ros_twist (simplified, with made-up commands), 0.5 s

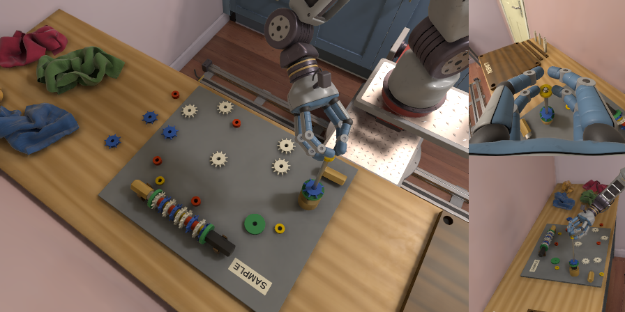R 724 -94 294, 54 73 -42, 81 -59 1, 4, tips 18 -12 146, 18 9 145, -18 16 147, -18 -20 148. Base. Camera 1074 -55 853, -37 -30 -88, -57 82 -4

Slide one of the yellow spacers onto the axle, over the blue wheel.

twist: {linear: {x: 0.000, y: 0.000, z: -0.161}, angular: {x: 0.00, y: 0.00, z: 0.00}}
gripper: {position: 0.004}
thumb: {thumb_x: 0.000, thumb_y: 0.000, thumb_z: 0.000}
index: {index_x: 0.000, index_y: 0.000, index_z: 0.000}
middle: {middle_x: 0.000, middle_y: 0.000, middle_z: 0.000}
ring: {ring_x: 0.000, ring_y: 0.000, ring_z: 0.000}
cmd_vel: {linear: {x: 0.000, y: 0.000}, angular: {z: 0.000}}
